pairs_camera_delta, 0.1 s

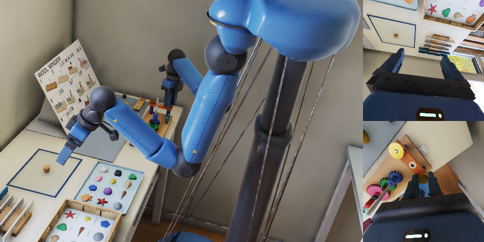R -53 -82 2073, -15 85 50, 65 -30 70, 27. L -343 90 1391, -55 67 50, -20 47 -86, 94. Base. Camera 1071, 15 -85 -50

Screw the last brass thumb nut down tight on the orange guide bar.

R: position x=-1 y=+3 z=+2 rotation rx=-0.4 ry=+2.2 rz=+1.3 grip=+15 | L: position x=+0 y=+0 z=+0 | base forward=+0 left=+0 turn_left=+0.0
